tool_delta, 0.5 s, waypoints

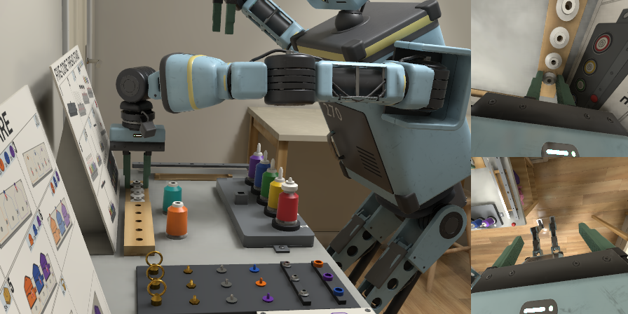R -30 47 1492, 0 100 0, -30 0 96, 110. L -186 365 1140, 0 100 0, -99 0 -17, 27. Base. Camera 383, 2 25 97, 100 -7 0

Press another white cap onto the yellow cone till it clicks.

L515482464500500500490 B500500500
